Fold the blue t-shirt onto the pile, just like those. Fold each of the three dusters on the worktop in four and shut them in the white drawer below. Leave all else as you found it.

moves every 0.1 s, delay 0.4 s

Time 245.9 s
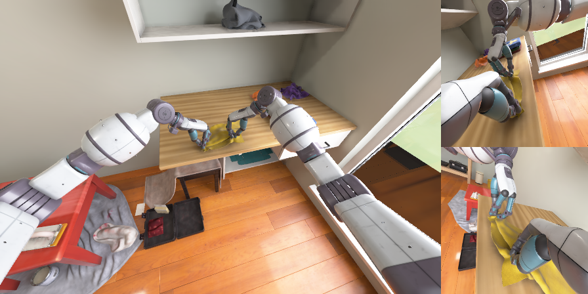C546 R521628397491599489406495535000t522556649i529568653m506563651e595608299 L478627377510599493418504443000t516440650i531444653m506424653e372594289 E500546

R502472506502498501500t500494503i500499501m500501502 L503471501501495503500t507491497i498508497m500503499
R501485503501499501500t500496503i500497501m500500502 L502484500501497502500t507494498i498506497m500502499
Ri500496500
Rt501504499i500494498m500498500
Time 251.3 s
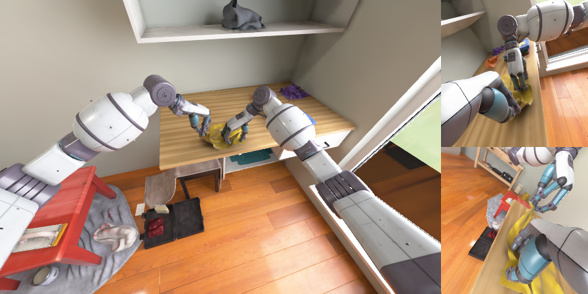C546 R520632391498600504401498485044t521523654i530588655m506588655e594606302 L479609378504600496424500435000t514442651i529444653m506424653e373587296 E500546

Ri500495500m500495500
Rt500505500i500495500m500495500
Rt500505500i500495500m500495500
Rt500505500i500495500m500495500
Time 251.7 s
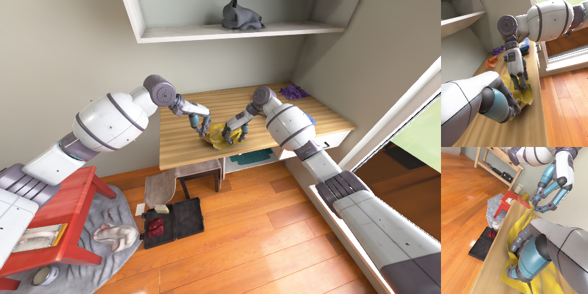C546 R521632391497600504401498485033t521528653i530582655m506581655e594606302 L479609378504600496424500435000t514442651i529444653m506424653e373587296 E500546

R499504500t501506500i500495500m500494500
Rt501506500i500495500m500494500
Rt501506500i500494500m500494500
Rt500507500i500494500m500494500
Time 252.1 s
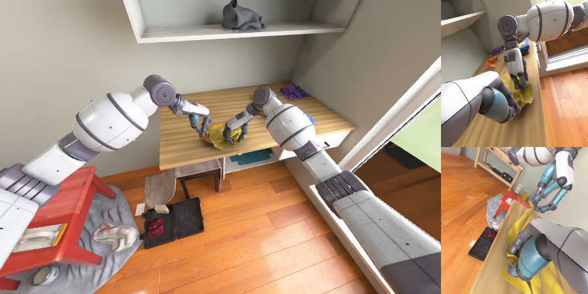C546 R520632391497600503401498485022t521533653i530575655m506575655e594607302 L479609378504600496424500435000t514442651i529444653m506424653e373587296 E500546

Rt500508499i500493499m500494499
Rt501508499i500493499m500494499
Rt501507500
Rt501506500i500496500m500497500
